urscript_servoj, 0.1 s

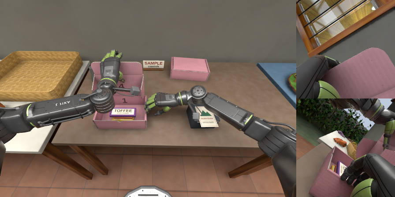R joints 49 36 -64 83 126 -51 -79, 462 -18 77, -1 55 -84, -1 84 55, 31, tips 15 24 125, 21 70 125, 4 71 125, -12 70 122, -27 72 109. L joints 65 42 -82 117 -21 -72 97, 587 119 245, 80 -9 -59, -59 -9 -80, 96, tips 15 13 123, 21 -104 125, 4 -107 125, -13 -107 122, -28 -106 101. Torso joints 426. Base. Head 0 49. Camera 98 -1 593, 66 0 -75, 0 -100 0
servoj([0.8611, 0.6238, -1.1210, 1.4497, 2.1990, -0.8848, -1.3725]) # right
rq_move(171) # right
set_thumb([0.015, 0.024, 0.125]) # right
set_index([0.021, 0.070, 0.125]) # right
set_middle([0.004, 0.071, 0.125]) # right
set_ring([-0.012, 0.070, 0.122]) # right
set_little([-0.027, 0.072, 0.109]) # right
servoj([1.1296, 0.7358, -1.4284, 2.0340, -0.3704, -1.2581, 1.7013]) # left
rq_move(0) # left
set_thumb([0.015, 0.013, 0.123]) # left
set_index([0.021, -0.104, 0.125]) # left
set_middle([0.004, -0.107, 0.125]) # left
set_ring([-0.013, -0.107, 0.122]) # left
set_little([-0.028, -0.106, 0.101]) # left
set_torso([0.426])
set_base([0.000, 0.000, 0.0000])
set_head([0.0015, 0.8500])

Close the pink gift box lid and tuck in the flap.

servoj([0.8632, 0.6170, -1.1330, 1.4366, 2.1868, -0.8865, -1.3675]) # right
rq_move(211) # right
set_index([0.021, 0.067, 0.125]) # right
set_middle([0.005, 0.066, 0.125]) # right
set_ring([-0.012, 0.071, 0.122]) # right
servoj([1.0236, 0.7409, -1.4623, 2.0523, -0.5827, -1.3006, 1.7928]) # left
set_thumb([0.015, 0.012, 0.123]) # left
set_index([0.021, -0.105, 0.124]) # left
set_middle([0.004, -0.106, 0.126]) # left
set_little([-0.028, -0.105, 0.102]) # left
set_base([0.000, 0.000, -0.0001])
